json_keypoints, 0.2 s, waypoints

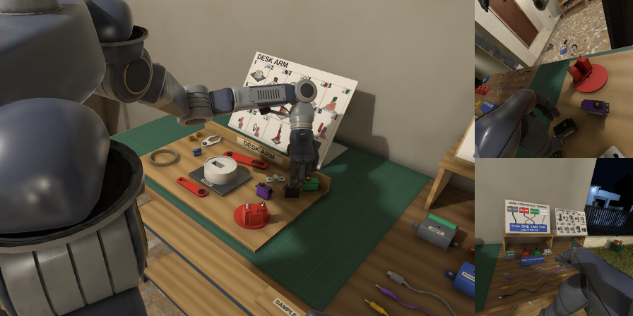R 380 -331 329, 29 53 -79, 95 -3 32, 96, tips 15 -12 123, 21 106 124, 4 106 125, -13 107 122, -28 104 102. L 497 317 73, 0 0 -100, 18 98 0, 31, tips 15 -24 124, 23 -69 126, 6 -69 126, -10 -40 66, -21 -39 60. Base. Camera 169 -434 657, 18 82 -55, 98 -20 3
{"right": {"points": [345.4, -395.0, 424.0, 325.4, -329.1, 310.0, 435.1, -333.0, 347.4], "thumb": [14.9, -12.1, 123.1], "index": [21.1, 105.7, 124.2], "middle": [4.0, 106.3, 125.3], "ring": [-12.5, 106.7, 121.6], "little": [-28.1, 104.4, 102.2]}, "left": {"points": [496.8, 316.5, 192.5, 501.8, 341.8, 72.6, 492.6, 292.1, 72.4], "thumb": [14.5, -23.7, 124.3], "index": [23.3, -69.2, 125.7], "middle": [5.8, -69.4, 125.6], "ring": [-9.9, -40.4, 65.9], "little": [-21.3, -39.1, 59.7]}, "base": [0.0, 0.0, 0.000]}

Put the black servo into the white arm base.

{"right": {"points": [346.2, -394.2, 424.9, 325.3, -329.3, 310.3, 435.2, -332.6, 347.1], "thumb": [14.9, -12.0, 123.1]}, "left": {"points": [497.5, 316.9, 168.5, 501.6, 341.8, 48.5, 492.8, 291.7, 48.5], "thumb": [15.1, -23.6, 123.5], "index": [23.3, -69.4, 125.7], "middle": [5.8, -69.6, 125.7], "ring": [-10.1, -40.1, 65.7], "little": [-21.3, -38.9, 60.3]}, "base": [0.0, 0.2, 0.001]}
